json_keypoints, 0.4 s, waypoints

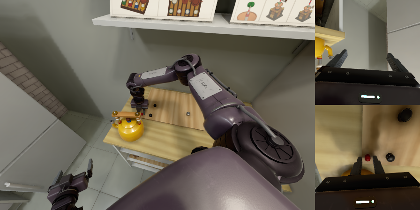R 573 -223 36, 0 0 -100, -64 -77 1, 30. L 427 202 85, 88 -9 -47, 16 98 9, 110. Base. Head -35 48. Camera 119 -46 648, 55 -38 -74, -57 -82 0
{"right": {"points": [573.3, -222.1, 156.0, 588.7, -203.5, 35.8, 557.0, -241.6, 36.1]}, "left": {"points": [321.6, 213.7, 141.9, 436.8, 266.3, 91.2, 416.5, 138.5, 79.1]}, "base": [0.0, 0.0, 0.000], "head": [-0.612, 0.837]}

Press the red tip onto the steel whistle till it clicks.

{"right": {"points": [572.7, -222.5, 143.7, 588.3, -203.9, 23.6, 556.5, -241.9, 23.8]}, "left": {"points": [321.5, 213.8, 141.9, 436.8, 266.5, 91.2, 416.5, 138.6, 79.1]}, "base": [-0.1, -0.1, 0.000], "head": [-0.610, 0.837]}
